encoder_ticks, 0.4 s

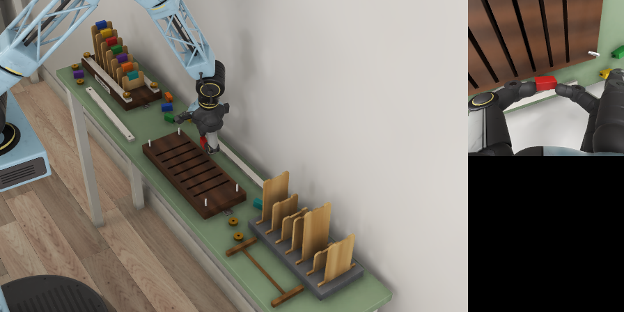R joints 18 42 8 113 21 27 -110, 661 -42 69, 5 25 -97, 18 95 26, 30, tips 0 -28 158, 30 115 165, 0 26 160, -30 115 165. Torso joints 569. Base. Camera -60 -1420 1284, 40 66 -63, 86 -51 0
2247,2523,2142,3337,2290,2355,797,30,0,-28,158,30,115,165,0,26,160,-30,115,165,569,0,0,2048

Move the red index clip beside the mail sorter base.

2190,2436,2171,3501,2408,2213,955,15,0,-20,155,30,118,163,0,13,154,-30,118,163,569,0,0,2048
